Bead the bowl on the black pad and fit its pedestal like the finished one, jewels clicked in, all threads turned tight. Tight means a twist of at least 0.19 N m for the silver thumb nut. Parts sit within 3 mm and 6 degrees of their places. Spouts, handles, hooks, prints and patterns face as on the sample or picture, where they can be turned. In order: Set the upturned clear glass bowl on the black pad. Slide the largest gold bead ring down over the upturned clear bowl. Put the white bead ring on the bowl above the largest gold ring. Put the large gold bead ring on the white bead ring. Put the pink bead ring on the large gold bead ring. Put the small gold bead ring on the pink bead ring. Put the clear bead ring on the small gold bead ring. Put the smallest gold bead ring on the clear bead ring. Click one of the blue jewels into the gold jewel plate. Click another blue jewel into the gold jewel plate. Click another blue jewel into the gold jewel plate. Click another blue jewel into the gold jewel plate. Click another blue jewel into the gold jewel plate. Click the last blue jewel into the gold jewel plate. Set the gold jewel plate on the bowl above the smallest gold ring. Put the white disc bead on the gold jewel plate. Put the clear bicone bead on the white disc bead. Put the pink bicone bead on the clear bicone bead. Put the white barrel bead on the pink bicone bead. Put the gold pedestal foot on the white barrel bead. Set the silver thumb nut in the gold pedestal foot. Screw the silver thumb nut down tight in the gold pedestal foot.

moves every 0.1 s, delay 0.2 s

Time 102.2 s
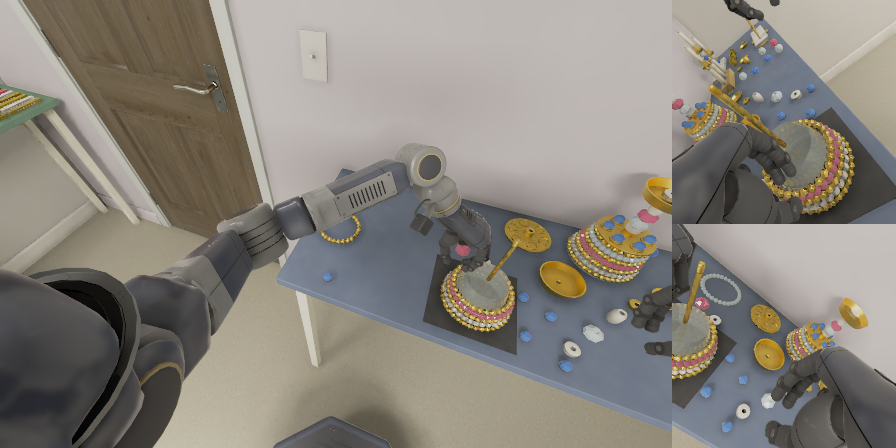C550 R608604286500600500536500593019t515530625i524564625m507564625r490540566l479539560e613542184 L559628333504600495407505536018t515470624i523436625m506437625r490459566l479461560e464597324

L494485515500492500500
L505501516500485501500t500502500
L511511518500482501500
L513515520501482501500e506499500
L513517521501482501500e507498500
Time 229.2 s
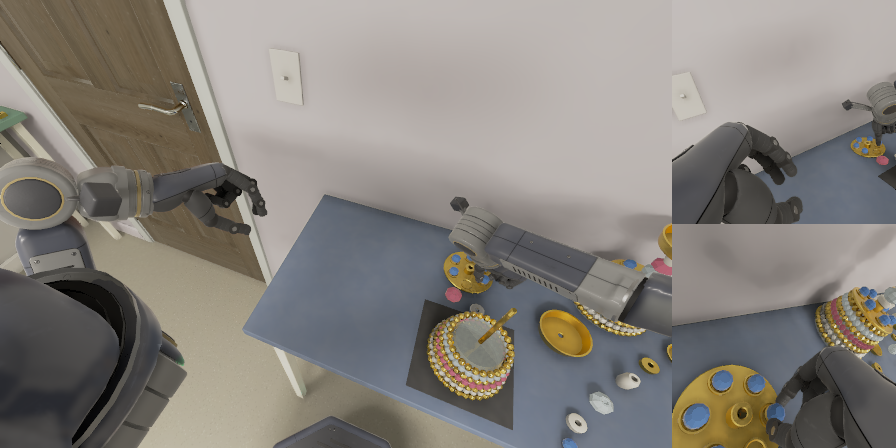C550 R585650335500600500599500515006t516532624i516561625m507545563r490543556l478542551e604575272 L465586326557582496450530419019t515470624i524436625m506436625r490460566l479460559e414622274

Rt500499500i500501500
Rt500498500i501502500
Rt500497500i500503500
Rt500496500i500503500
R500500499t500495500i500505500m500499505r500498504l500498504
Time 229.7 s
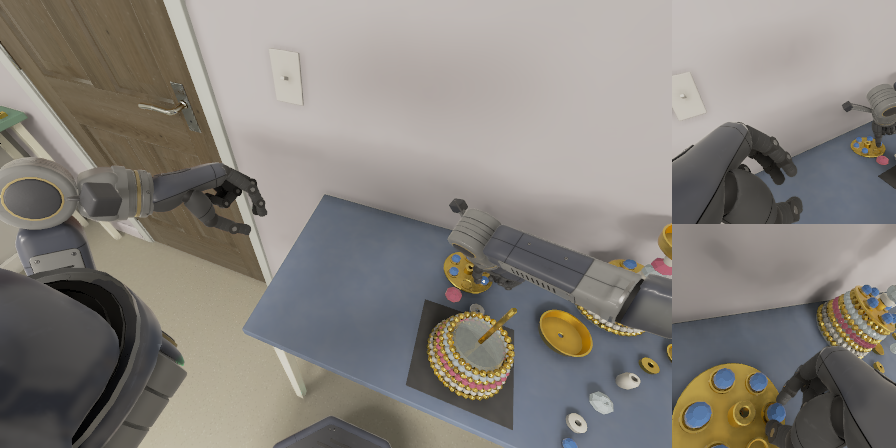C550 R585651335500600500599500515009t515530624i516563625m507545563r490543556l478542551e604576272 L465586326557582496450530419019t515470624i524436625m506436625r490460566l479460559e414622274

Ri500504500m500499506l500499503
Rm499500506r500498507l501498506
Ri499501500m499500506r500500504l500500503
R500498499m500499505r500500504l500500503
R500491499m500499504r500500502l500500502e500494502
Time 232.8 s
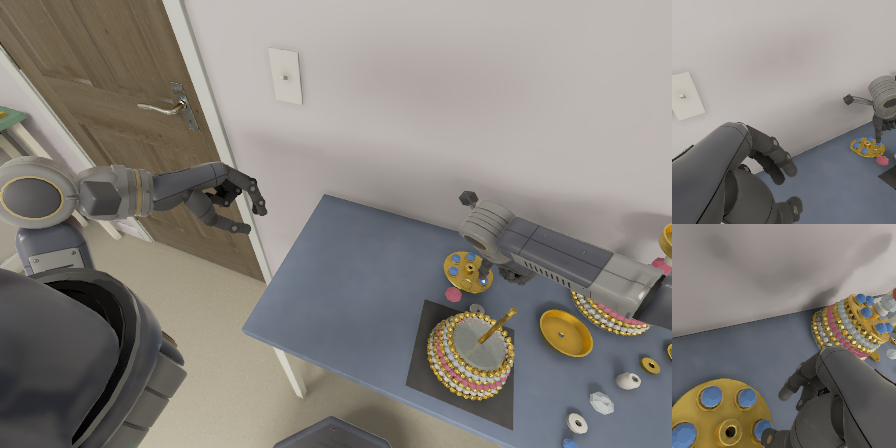C550 R587646335499600500599501515019t516522626i515569625m506543574r490540566l478539560e606572271 L465586325557582496450530419019t515470624i524436625m506436625r490460566l479460559e414622274

hold
hold
R500500499
hold
R499500499
hold
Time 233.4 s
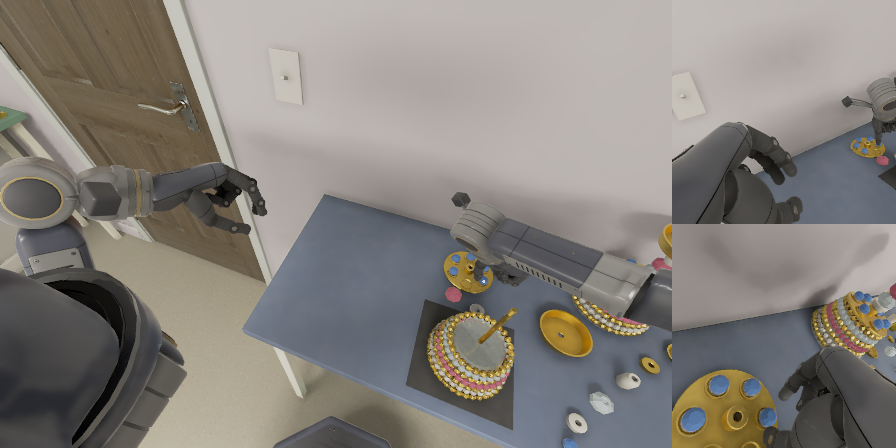C550 R585647335500600500599500515017t515524625i515569625m506543574r490540566l478539560e605573272 L465586326557582496450530419019t515470624i524436625m506436625r490460566l479460559e414622274

hold
hold
R500504499
R500509499
R500510499
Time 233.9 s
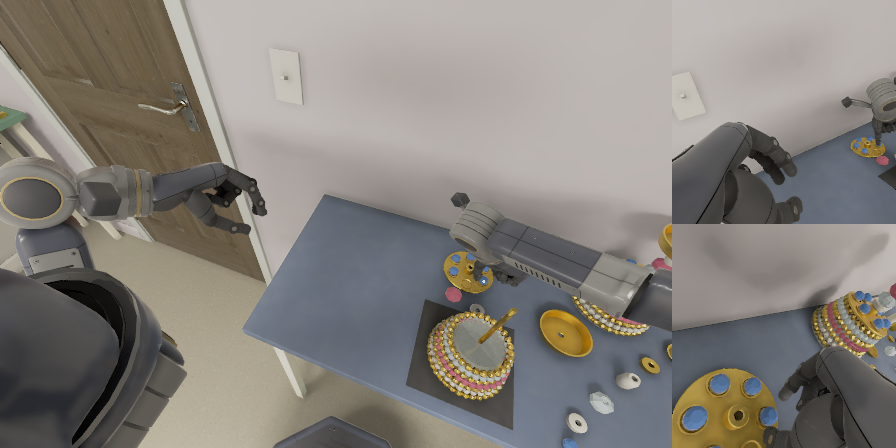C550 R585647335500600500599500515017t515524625i515569625m506543574r490540566l478539560e604573272 L465586326557582496450530419019t515470624i524436625m506436625r490460566l479460559e414622274

R500509499
R500505499
hold
Rt500506499i500496500
R501501499
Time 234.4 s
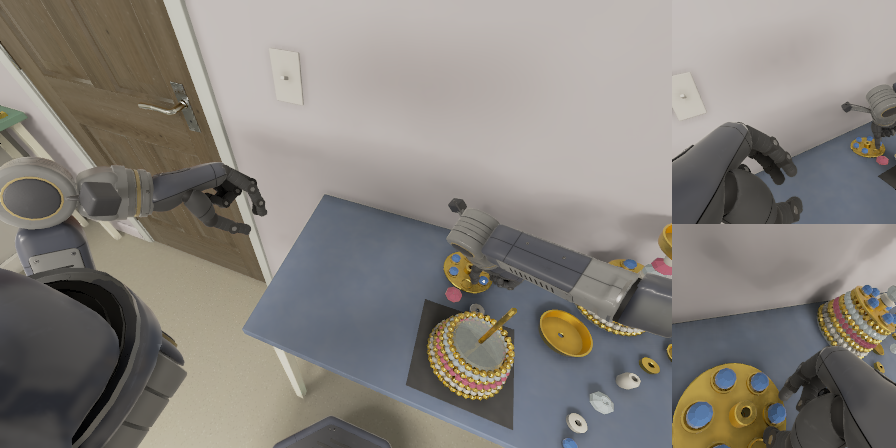C550 R585651335500600500599500515017t515524625i515569625m506543574r490540566l478539560e604576273 L465586326557582496450530419019t515470624i524436625m506436625r490460566l479460559e414622274

Rt500506500i500496500
Rt500504500i500501500
Rt500503500i500501500
Rt500504500
Rt500504500
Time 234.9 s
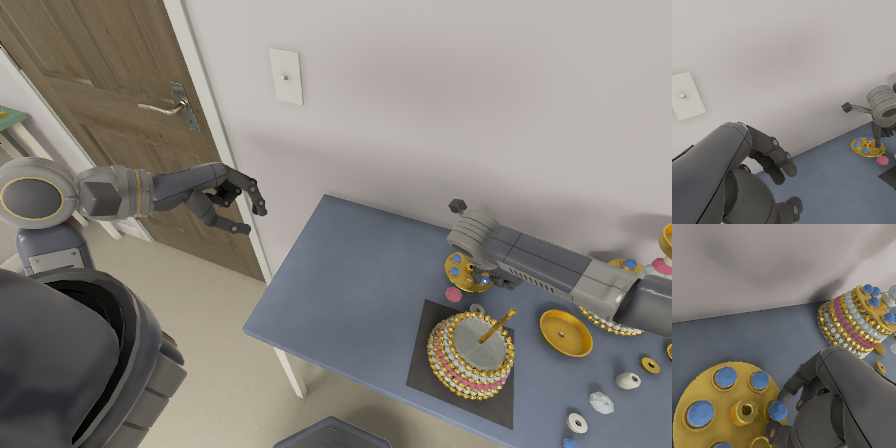C550 R585651335500600500599500515009t515531624i515566625m506543574r490540566l478539560e604576272 L465586326557582496450530419019t515470624i524436625m506436625r490460566l479460559e414622274

Rt500504500
Rt500504500
Rt500501500i500499500
Rt501506498i501493499m500500499r500500499l500501499
Rt501511496i501487497m500500497r500500497l501500497
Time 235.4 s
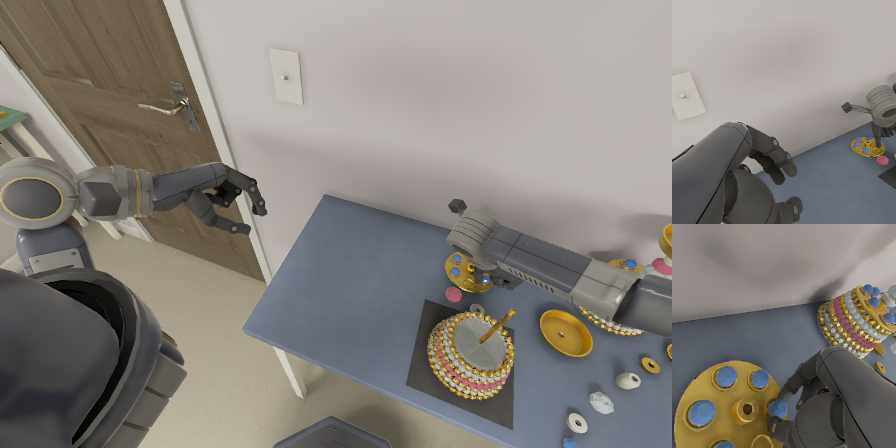C550 R585651335500600500599500515005t515535625i515567625m506543574r490540566l478539560e604576273 L465586326557582496450530419019t515470624i524436625m506436625r490460566l479460559e414622274

Rt502514494i502485495l501501497
Rm500500497r500500497
R500498499t501515495i502485496m500500497r500500497l501501497e499496502
R500495499i502486496m500500497
R500494499m500500497r500500497l500500498
Rm500500497r500500497l500500498
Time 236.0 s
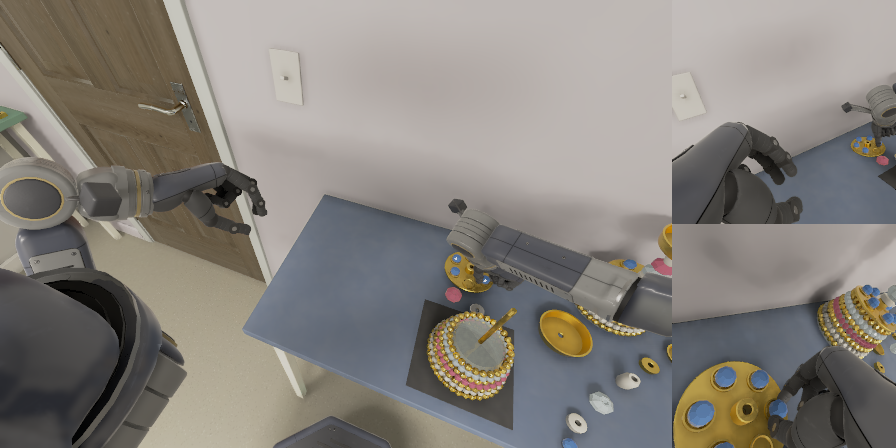C550 R585651335500600500599500515003t515536624i515565625m506544570r490540562l479540555e604576273 L465586325557582496450530419019t515470624i524436625m506436625r490460566l479460559e414622274

hold
Rt502515495m500500497r500501498l500501498
hold
R500500499
R500503499m500501498r499501499l500501499
R500504499t501508498i501493498m500501499r500500499
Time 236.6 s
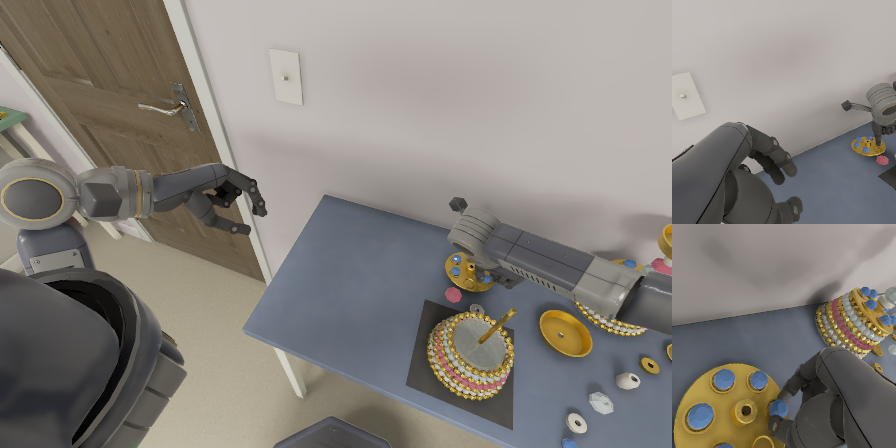C550 R585650335500600500599500515003t515536624i515565625m506544565r490541558l479541552e604575273 L465586325557582496450530419019t515470624i524436625m506436625r490460566l479460559e414622274

Rt499500500i500499500m500500501r500499500l500499500
Rt500499500i500502500r500500501l500499501
Rt500497500i500503500r500500501
Rt500497500i500503500
Rt500492500i500504500m500499502r500500502l501500502
Rt501492500i500502500m500499505l500500503
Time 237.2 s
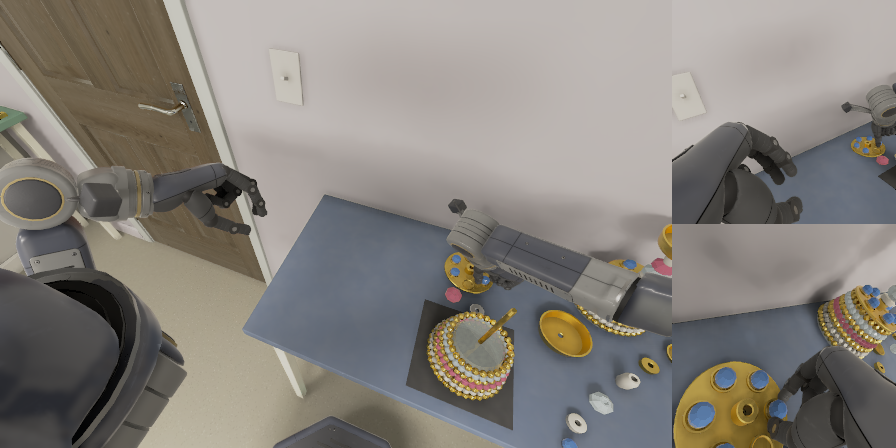C550 R585651335500600500599500515007t515534624i515567625m506544565r490541558l478541552e604575273 L465586325557582496450530419019t515470624i524436625m506436625r490460566l479460559e414622274

Ri500499500m500500506r500501504l500500503
Rt500497500i500499500m500500506r500500504l500500503
Rm500500502r500500504
R500492499m500500502l500500502
R500480498m500500502r500500502
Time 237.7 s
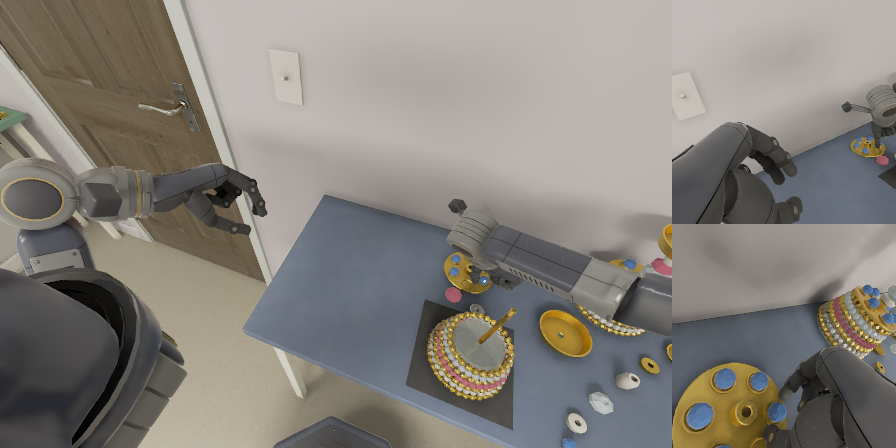C550 R585651335500600500599500515016t515526624i515570625m507543570r490541561l478541555e604575273 L465586326557582496450530419019t515470624i524436625m506436625r490460566l479460559e414622274

R501471492500501500500r500500502e508485496
R503469481500503500500m500501502e513484490
R505470468500504500500l501498502e517486483
R506473459500505500500e520488477
R507478453500506500500l501499501e520486475
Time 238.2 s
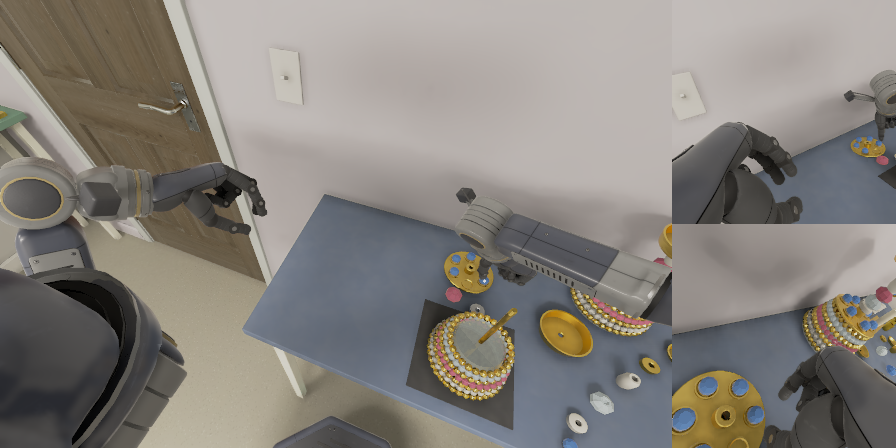C550 R585640332500600500599500513016t515525624i515570625m507543574r490541566l478541558e607570270 L465586325557582496450530419019t515470624i524436625m506436625r490460566l479460559e414622274

R508484449499507500500e518476476
R508490447499507500500e516468475
R508495446499507500500e515477472
R508499446499507501500e514493468
R508503446499506501500e514501464
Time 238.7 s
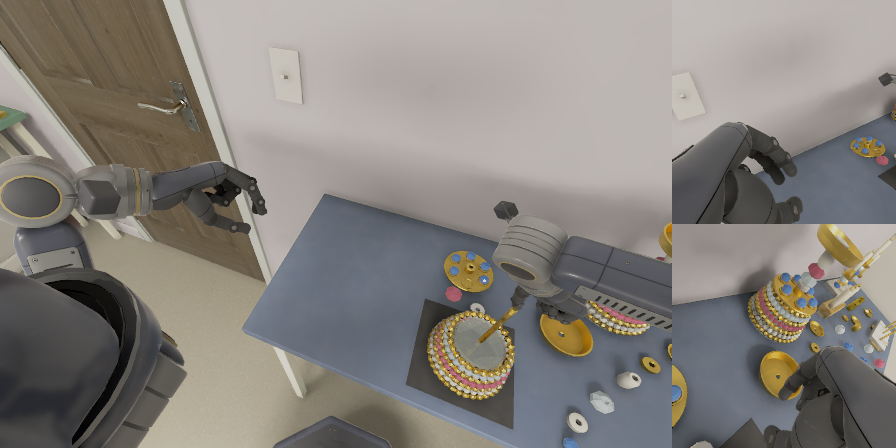C550 R589629306500600501600500502017t515525624i515570625m507544575r490541566l479539559e618558256 L465586326557582496450530419019t515470624i524436625m506436625r490460566l479460559e414621274

R508508447500506500500e511501466
R508513448500507500500e509503466
R507519451499507500500e507508469
R506524454499506500500e505516468 Le500500500
R505524462500505500500e503517470
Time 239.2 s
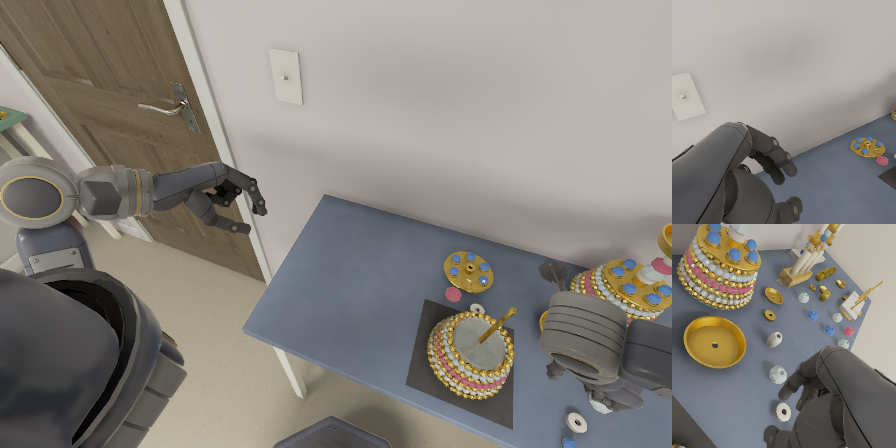C550 R593632277500600501599500489017t515525624i515570625m507544575r490541566l479539559e625557237 L465586326557582496450530419019t515470624i524436625m506436625r490460566l479460559e414622274

R504520471500504500500e501512478
R502513482499503500500e500506490
R500505492
hold
hold
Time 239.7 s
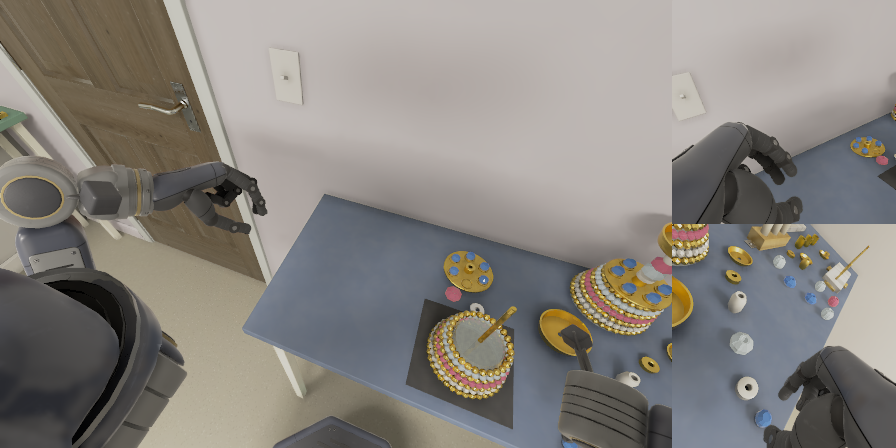C550 R596643259500600500598500480017t515525624i515570625m507544575r490541566l479539559e626563224 L465586326557582496450530419019t515470624i524436625m506436625r490460566l479460559e414621275

hold
R501508500
R502517500e498517497
R502519500e498522492
R501516499e498517495
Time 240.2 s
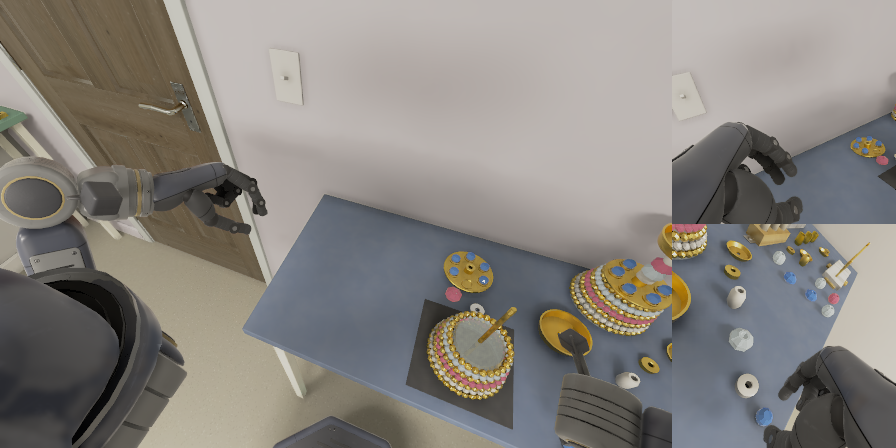C550 R596647258500600500598500480017t515525624i515570625m507544575r490541566l479539559e626564224 L465586326557582496450530419019t515470624i524436625m506436625r490460566l479460559e414622274

R499509499
hold
hold
R500499499t500504500i500496500
Rt500505500i500495500
hold
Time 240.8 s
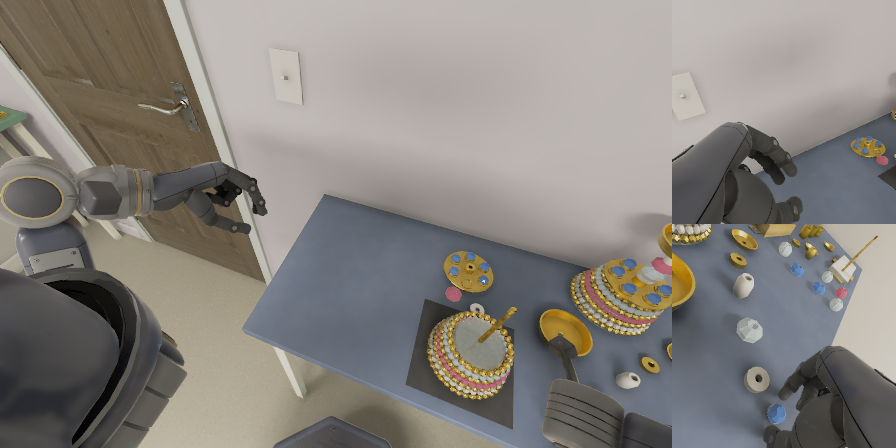C550 R596652258500600500598500480017t515525624i515570625m507544575r490541566l479539559e625571222 L465586326557582496450530419019t515470624i524436625m506436625r490460566l479460559e414621274

Rt500504500i500495500
Rt500504500i500495500
Rt500504500i500495500
Rt500502499i500497499
Rt501508497i501491497m500500498r500500498l500500499
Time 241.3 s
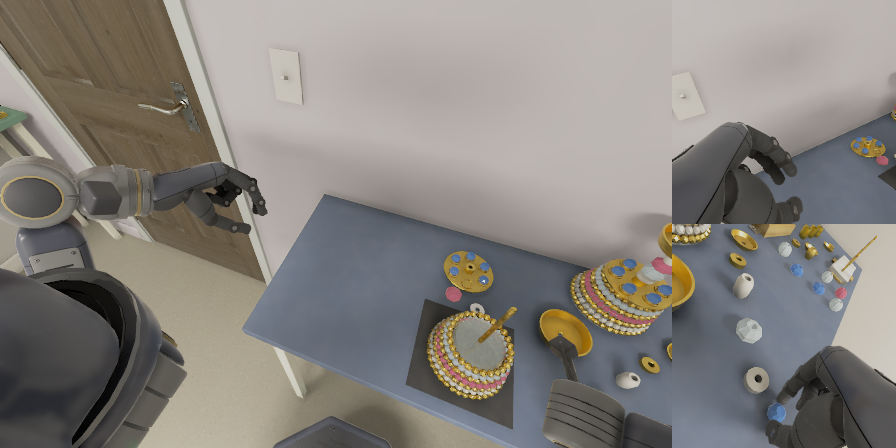C550 R596652258500600500598500480008t515531624i515563626m507544575r490541566l479539559e625571222 L465586326557582496450530419019t515470624i524436625m506436625r490460566l479460559e414621274

Rt501515495i502485495m500500497r500500497l500500497
Rt502517494i503484494m500500497
R500499499m500500497r500500497l501500497
R500494499m500500497r500500497
R500488499m500500497l501501498
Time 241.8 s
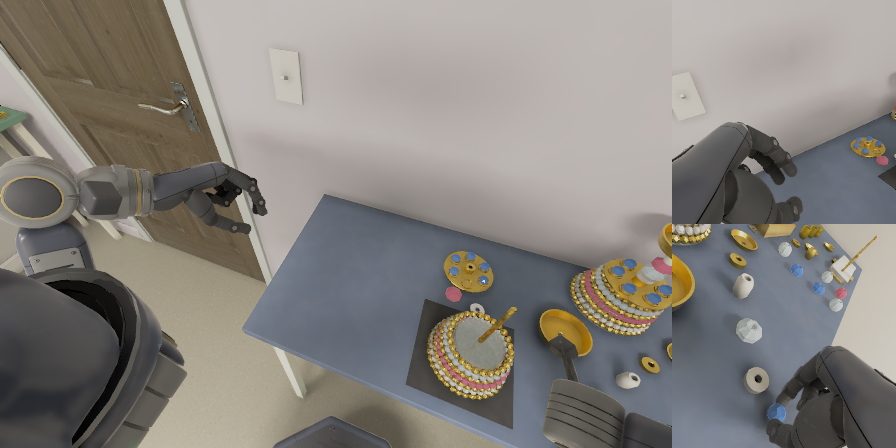C550 R596652258500600500598500480005t515532624i515561625m507544572r490541563l479539557e625571222 L465586326557582496450530419019t515470624i524436625m506436625r490460566l479460559e414621274

R499483499t502516495m500500497r500500497l500500498
R499480500
R500481500m500500497r499500497l500500498
R500485499e500490499
R500491499m500500497r500501498l500501498
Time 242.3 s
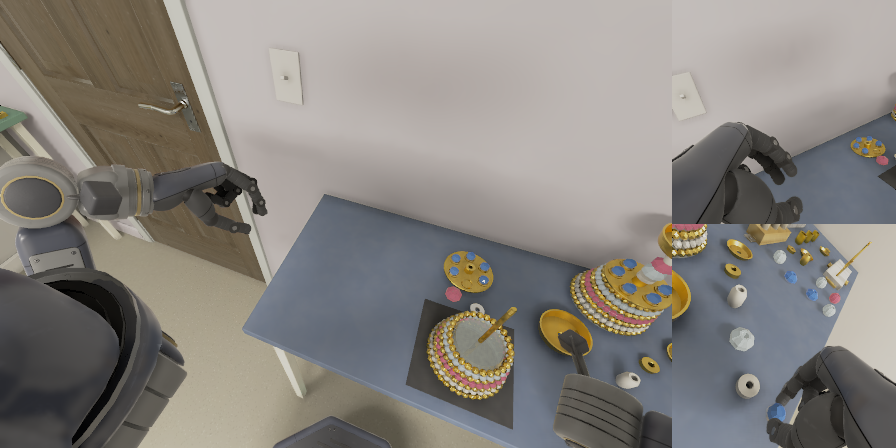C550 R596645258500600500598500480005t515532624i516561625m507544568r491541559l479539554e626568220 L465586326557582496450530419019t515470624i524436625m506436625r490460566l479460559e414622274

hold
Rm500501497l500501499
Rr499501499l500501499
R499499500500499500500
R498495505500495500500
R496491511501491500500
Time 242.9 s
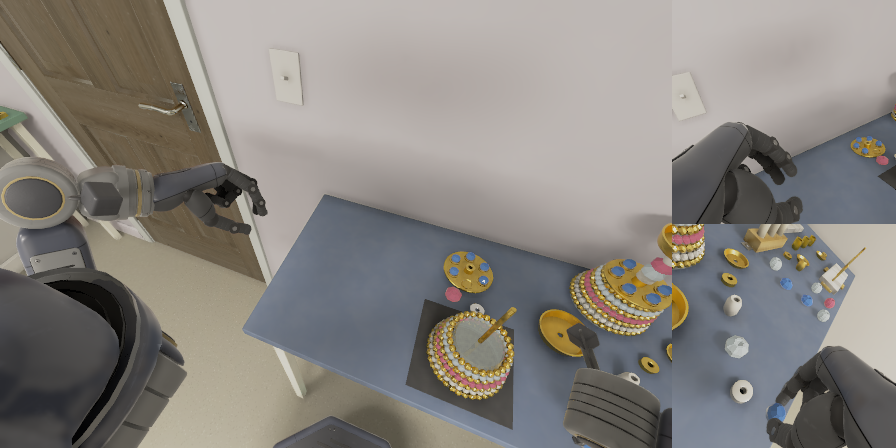C550 R596641258500600500598500480006t515532624i516561625m507545563r490542557l478541551e626565219 L465586326557582496450530419019t515470624i524436625m506436625r490460566l479460559e414622274

R495487516501487500500
R494484519500483500500
R493484521500482500500e499482513
R492486522500482500500e499482513
R492487523500482500500e498484512
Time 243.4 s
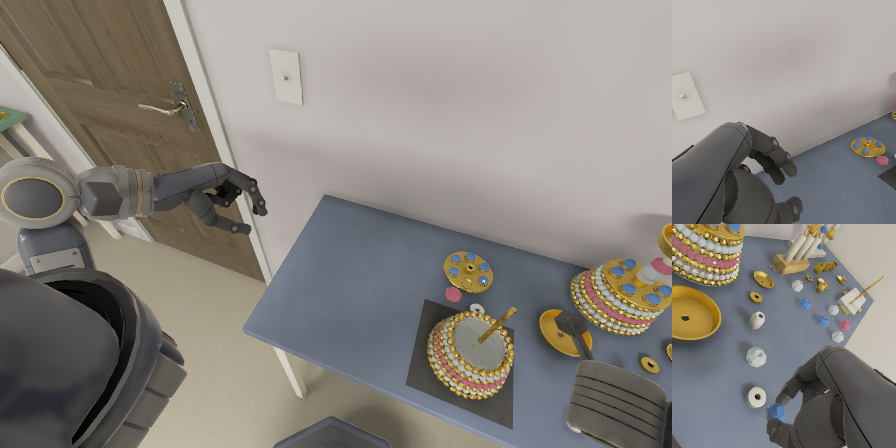C550 R594636265500600500600500500006t515532624i516561625m507545563r490542556l478541551e626560223 L465586326557582496450530419019t515470624i524436625m506436625r490460566l479460559e414622274

R493488523501482500500
R494490523501483500500
R493492523500483500500
R493493524500482500500
R493494525501482500500e497489506
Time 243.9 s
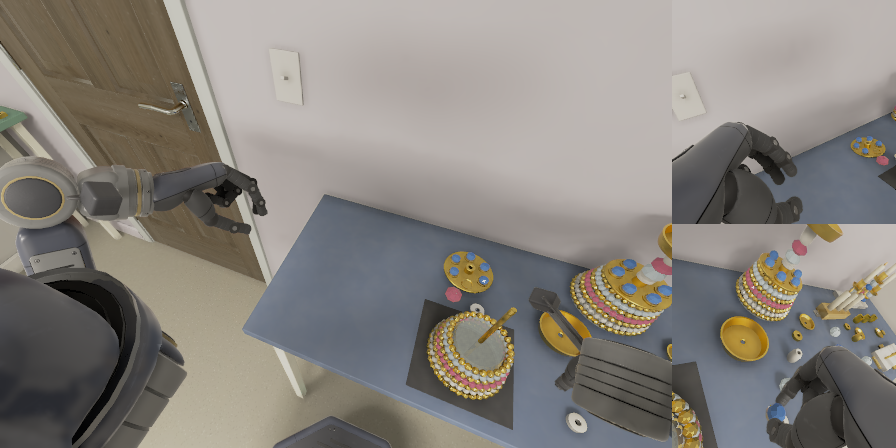C550 R590629279500600500594500534006t515532624i516561625m507545563r490542556l478541551e626552229 L465586326557582496450530419019t515470624i524436625m506436625r490460566l479460559e414622274

R493496525501482500500e497490506
R492498526501482500500e499494505
R492499526500483500500e499497507
R493499526500483500500e498496508
R493500525501482500500e498496506
